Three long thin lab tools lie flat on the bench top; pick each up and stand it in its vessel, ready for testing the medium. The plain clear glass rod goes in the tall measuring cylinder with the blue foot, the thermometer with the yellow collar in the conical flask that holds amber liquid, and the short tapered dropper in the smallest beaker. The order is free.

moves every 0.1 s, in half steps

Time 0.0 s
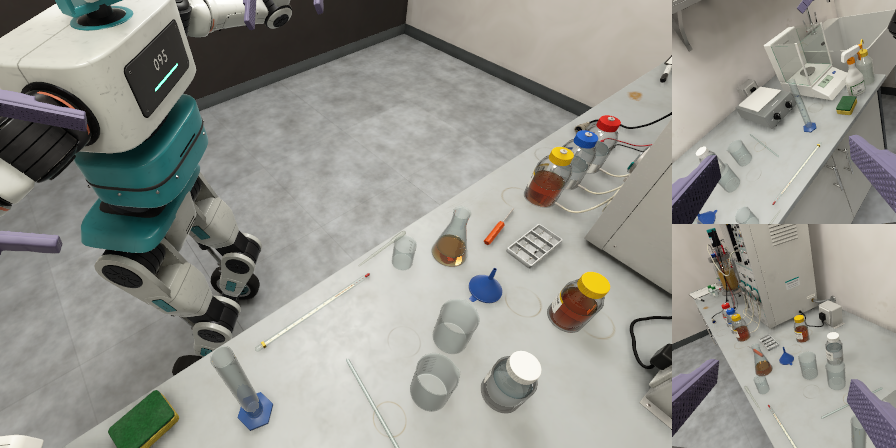C549 R432563321589542519505533406128e340602304 L474570439498543410404523513128e454601540

hold
R504504499
R510508498500502502500
R518518498501506506500
R530532496500508510500
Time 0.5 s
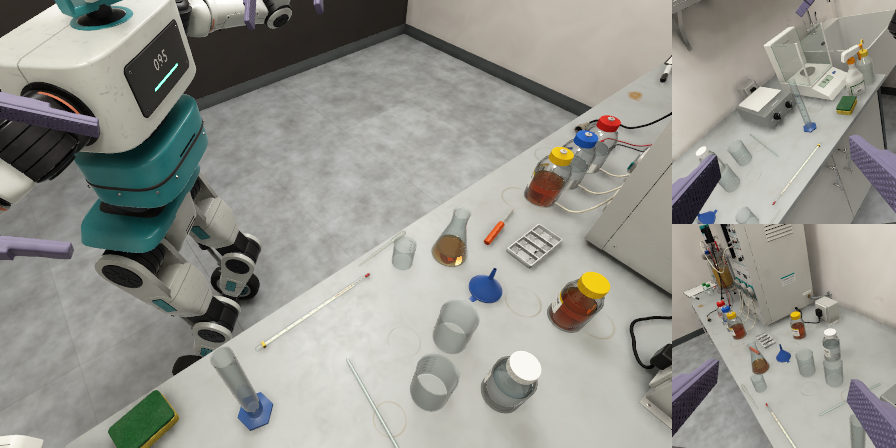C549 R435566321588545517501534406128e340602305 L474570439498543410404523513128e454601540

R545546493501510514500
R557558488504512518488
R565566488505514522500
R569572490503516524489e525460474
R572576491503518524500e540462467
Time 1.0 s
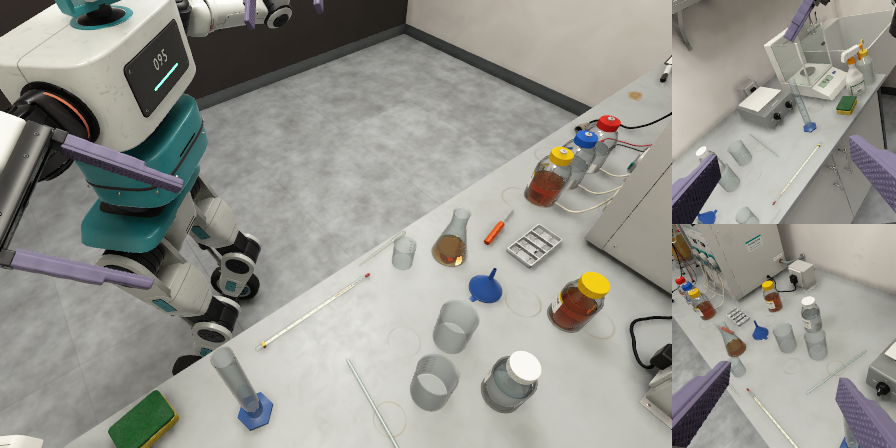C549 R450581318580559509485535408105e343593301 L474570439498543410404523513128e454601540

R570578493503520522488
R569580496501520522500
R567582500498522521488
R564584503498522519500
R560586506498522519488
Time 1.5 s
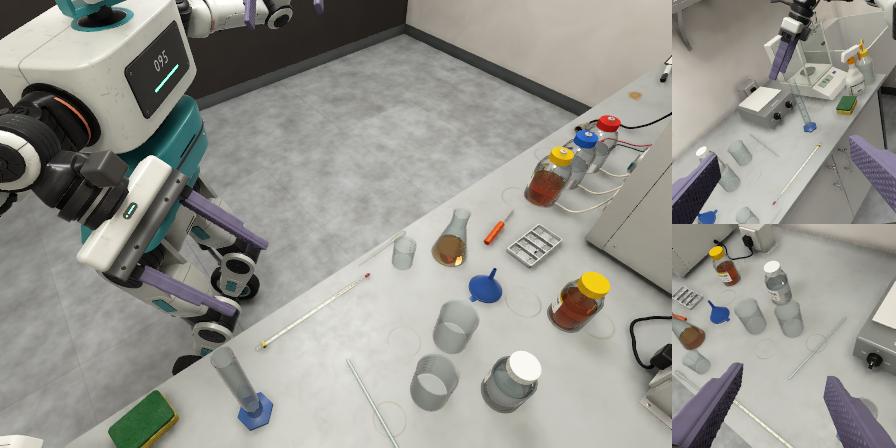C549 R470606318565576494459529414072e361584292 L474570439498543410404523513128e455601540

R555588507497524517500
R551590508495526515489
R547592509495526513500
R545594509494524511488e596512498
R541594510494524509500e595514505
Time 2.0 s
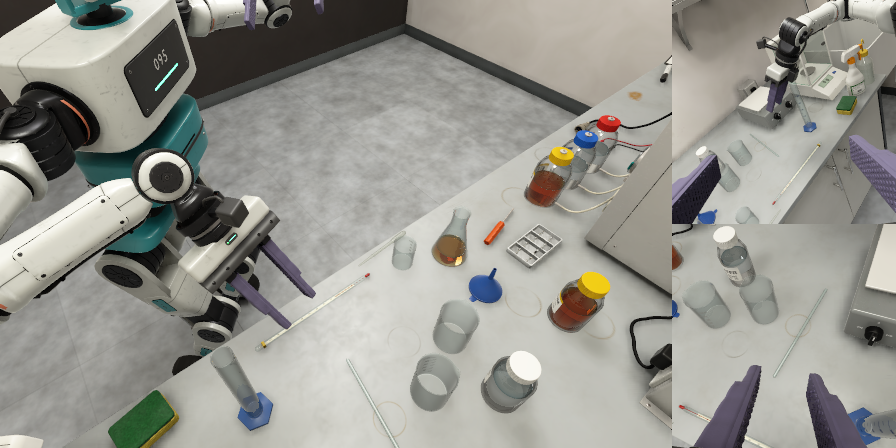C549 R484632320551583478437518425046e389585288 L474570439498543410403523513128e454601540

R537594511494526509494
R537594511492526510500
R537596511492524510500
R535594511492524510500
R535592511494526509500
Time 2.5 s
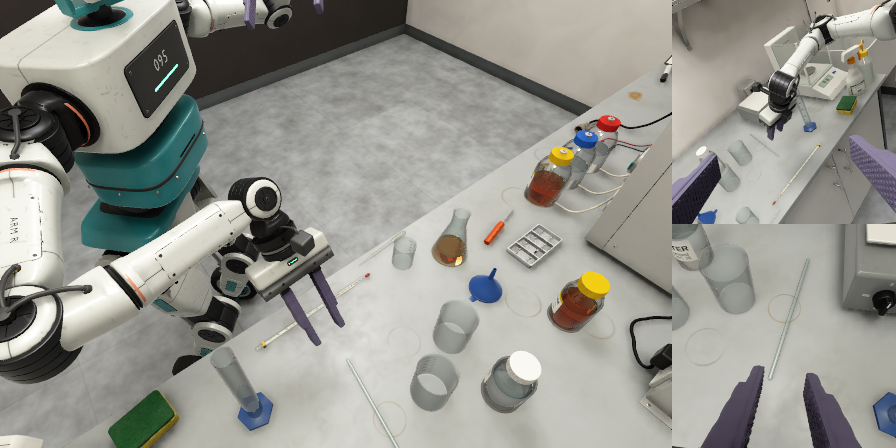C549 R494658323535585461419506442040e415594295 L474570439498543410404523513128e455601540

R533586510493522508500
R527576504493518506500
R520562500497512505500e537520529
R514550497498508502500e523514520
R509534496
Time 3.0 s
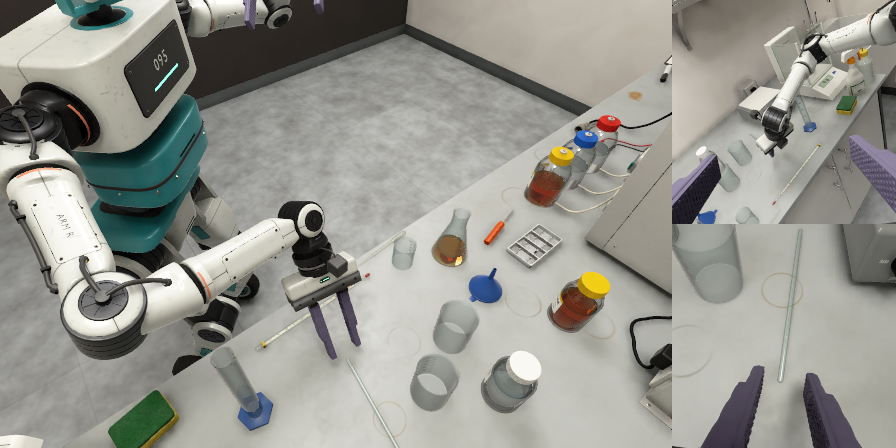C549 R500676324525585453412500453040e429602305 L474570439498543410404523513128e454601540

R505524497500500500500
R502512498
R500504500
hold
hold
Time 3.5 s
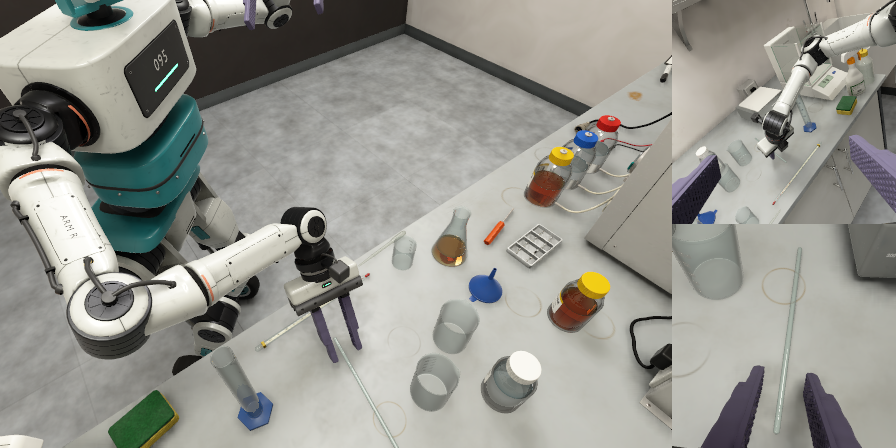C549 R500678323525585453412500453040e429604305 L474570439498543410404523513128e455601540

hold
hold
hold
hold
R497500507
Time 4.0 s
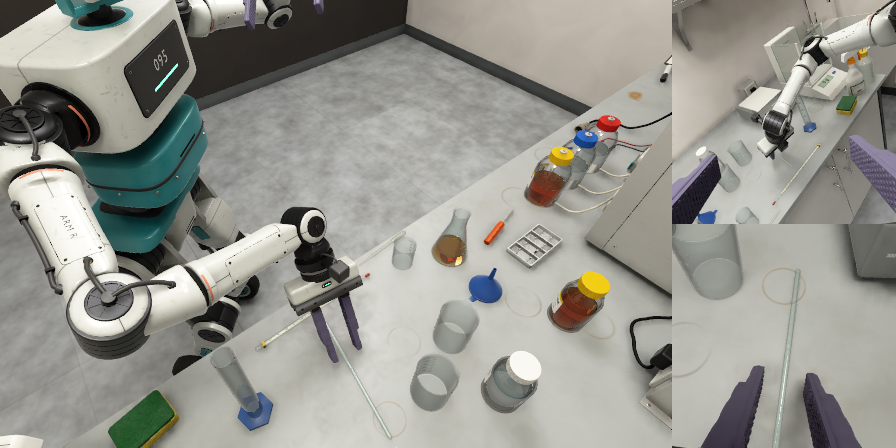C549 R500678323525585453412500453040e429604305 L474570439498543410404523513128e455601540

R493502514
R485504528
R478504539
R473506547
R471508549
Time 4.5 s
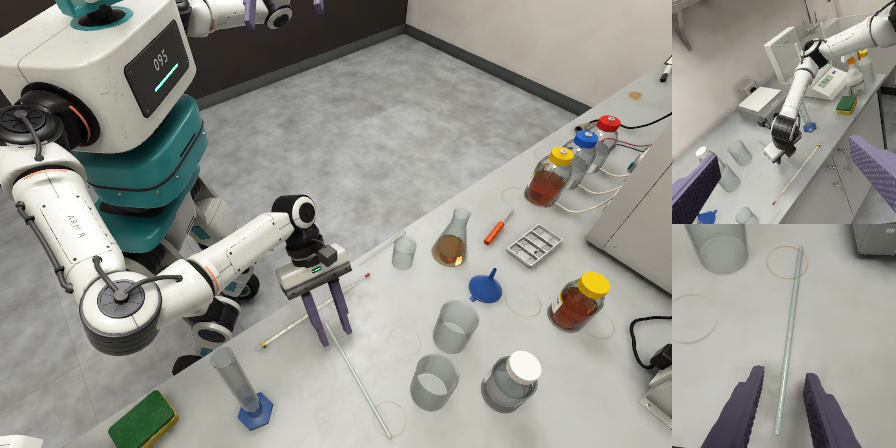C549 R496679332525585453412500453040e431606307 L474570439498543410404523513128e455601540

R476508544
R482506532
R488506521
R492506512
hold
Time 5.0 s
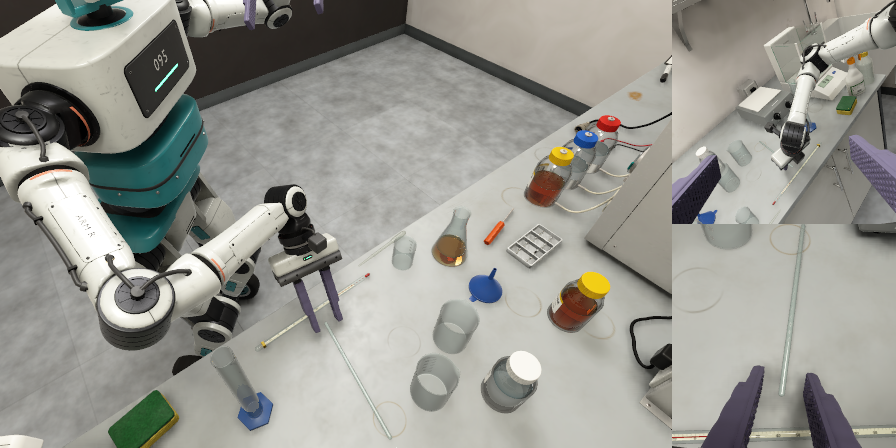C549 R491681340525585453412500453040e433609310 L474570439498543410404523513128e455601540

hold
R500500500
hold
hold
R500504500
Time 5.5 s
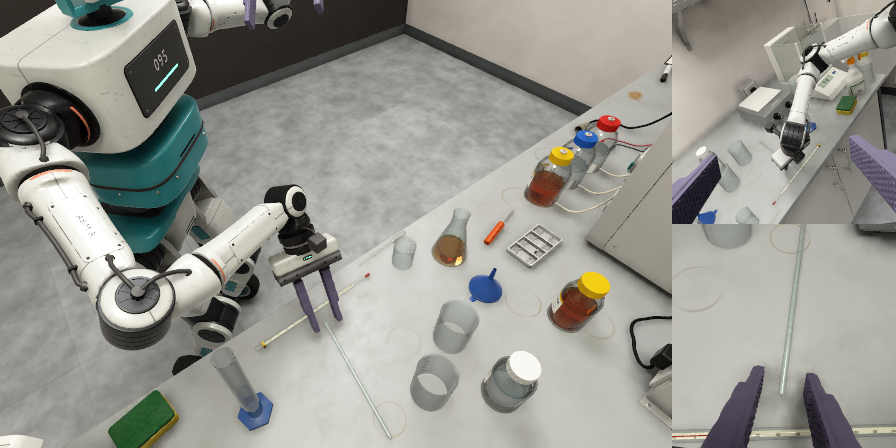C549 R491681340525585453412500453040e433609310 L474570439498543410404523513128e455601540

R500508500500502500494
R500510500
R500508500500500500489
R500508500
R500506500500500500483
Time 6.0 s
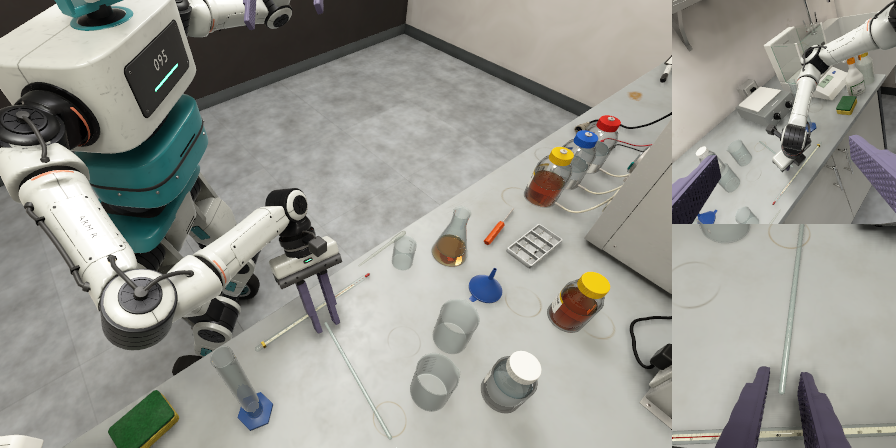C549 R491683340525585453411500454023e433610311 L474570439498543410404523513128e455601540

R502506502
R502506502
R500506500
R500500500
hold
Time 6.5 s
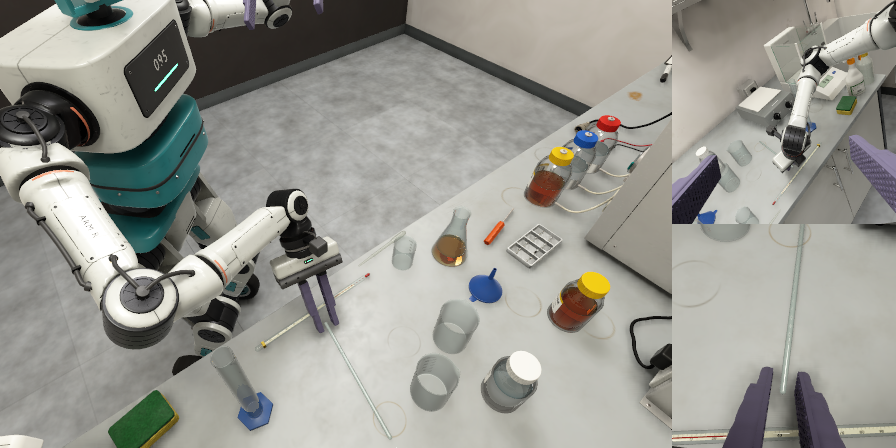C549 R491684340524585453411500454023e433610311 L474570439498543410404523513128e455601540

hold
hold
hold
hold
R500500498500500500487
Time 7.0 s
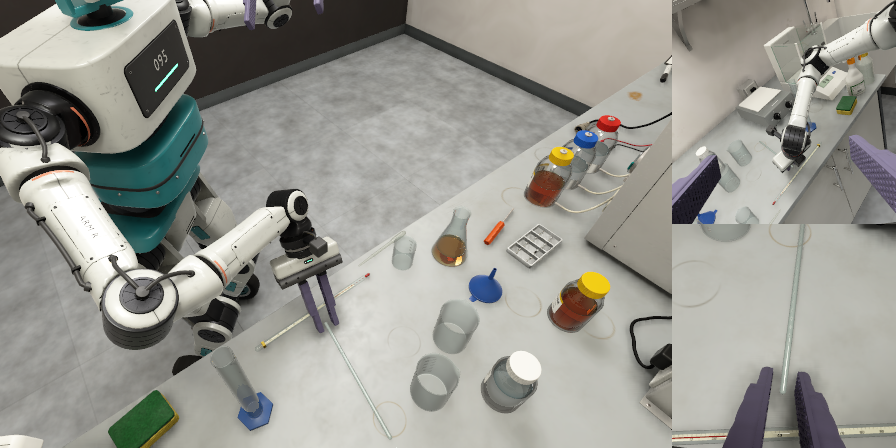C549 R491684340525585453411500454023e433610311 L474570439498543410404523513128e455601540

R499500496500500500477
hold
hold
hold
hold
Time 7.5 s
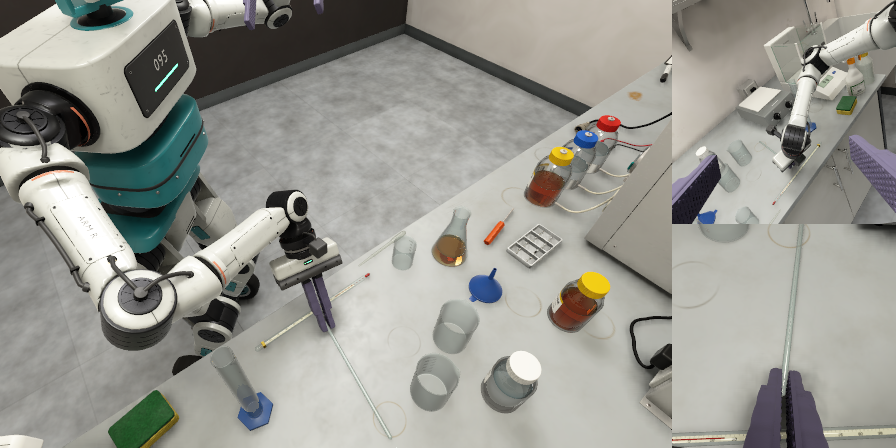C549 R491684339524585453411500454006e433610310 L474570439498543410404523513128e455601540

hold
hold
hold
R502490500
R502480500
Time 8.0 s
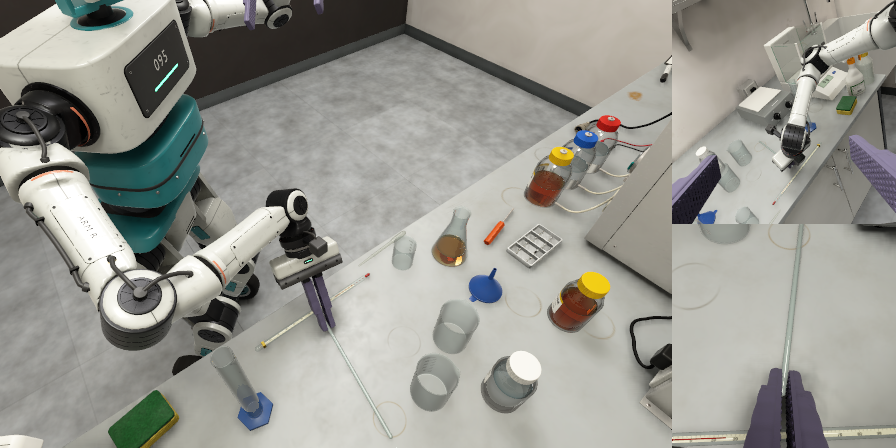C549 R491682339525585453411500454006e433610310 L474570439498543410404523513128e455601540

R502464500505502497500
R504450499511506492500
R506436499516510488500
R510424498522512487500
R511418496526514486500
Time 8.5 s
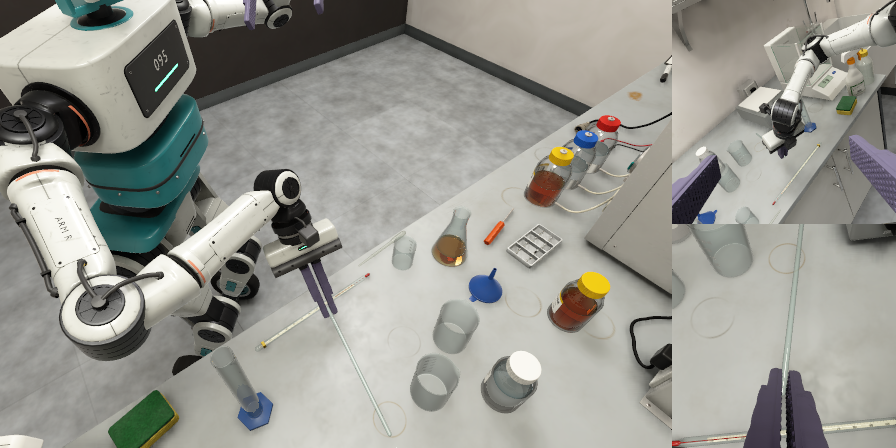C549 R493668339529588462409513460006e428604304 L474570439498543410404523513128e455601540

R509416496530516486500
R509414496530516486500
R509414494530516486500e461460469
R506412491530516488500e459462472
R502410489530516490500
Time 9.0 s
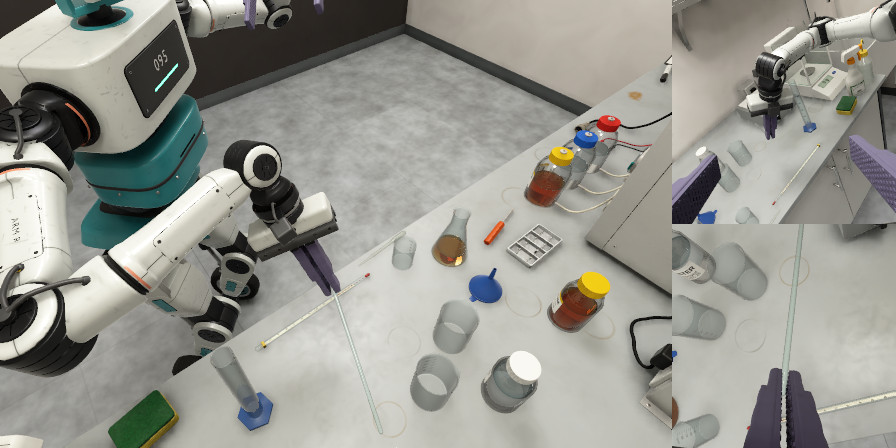C549 R495642337538591485408535484006e418594296 L474570439498543410404523513128e455601540

R499408488531516491500
R497408484531518491500
R494408481531518491500
R489410478531518491500
R486412474531518491500
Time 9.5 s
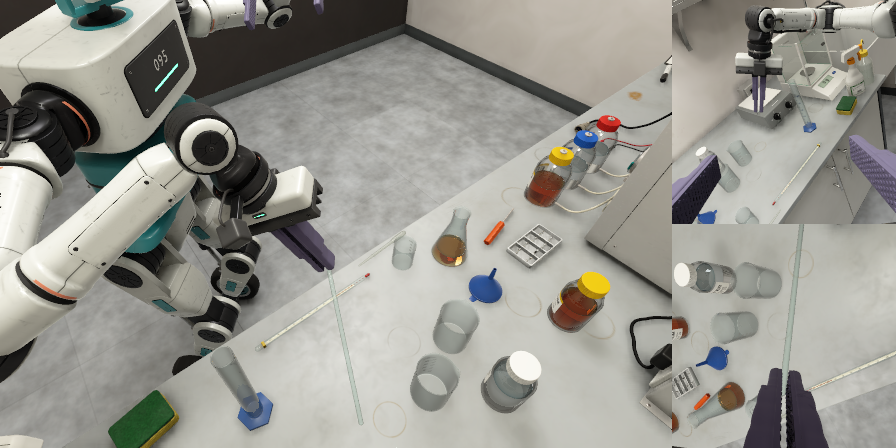C549 R493616332545589506411544511006e407588291 L474570439498543410404523513128e455601540

R482416473531518491500
R479418470531518491500
R477420468531520491500
R477424466529520494500
R475428467530520496500
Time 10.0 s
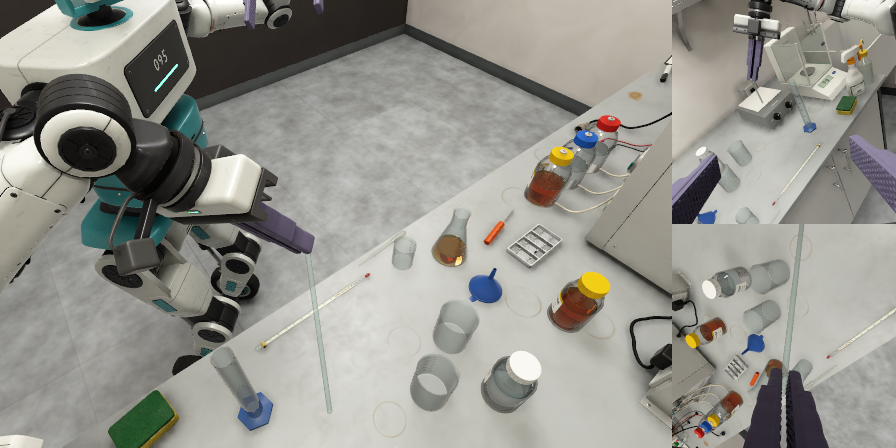C549 R488596325553582521418544537006e394584289 L474570439498543410404523513128e455601540

R472430465530520496500
R469430461531520493500
R467430460531518493500
R463432461530518496500
R461432461530520498500
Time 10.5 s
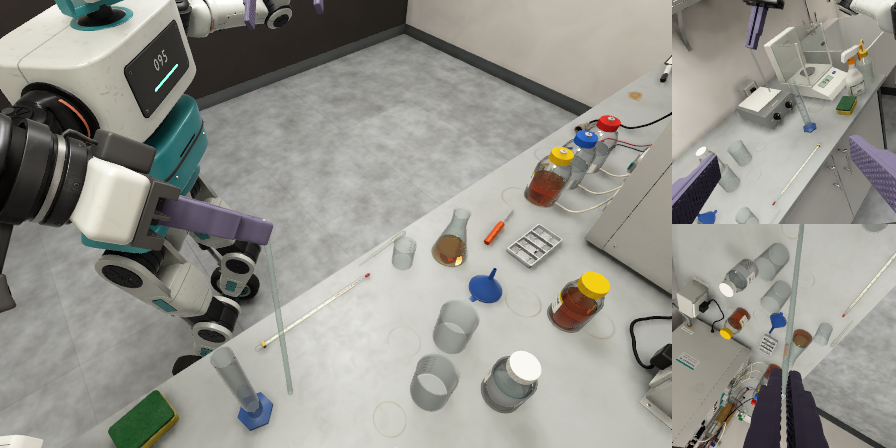C549 R477575313563570534431531565006e384581288 L474570439498543410404523513128e455601540

R457434460532518497500
R453440459532516497500
R449444462530516498500
R450456468528514498500
R453470471524510499500
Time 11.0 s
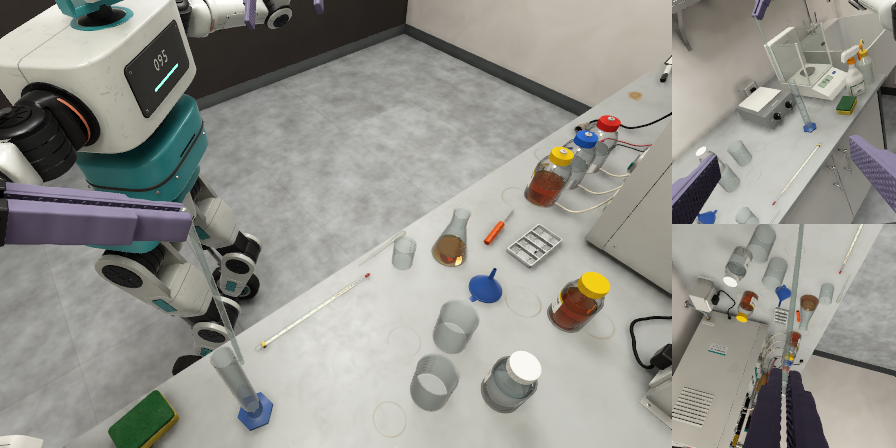C549 R464560303570557543442511581006e374580289 L474570439498543410404523513128e455601540

R461482478521508502500
R470490486517504503500
R482496492511502502500
R489498496506502501500
hold
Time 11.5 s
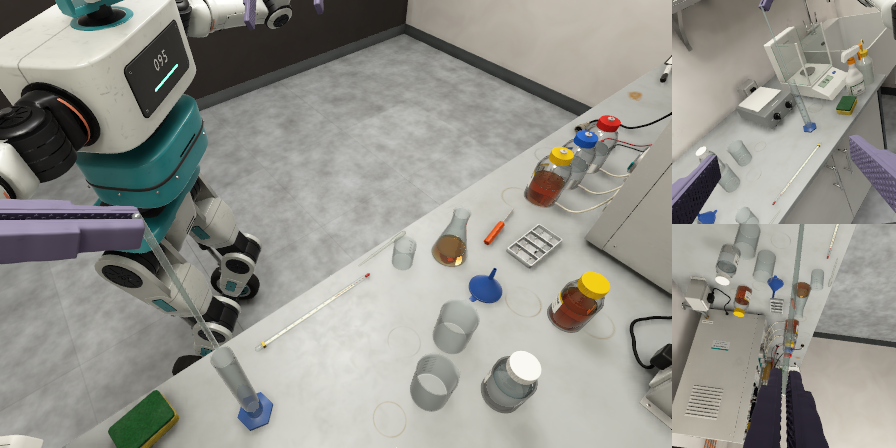C549 R458558300571553547445500583006e368580290 L474570439498543410404523513128e455601540

hold
R500500500
hold
R500502498
R500506500
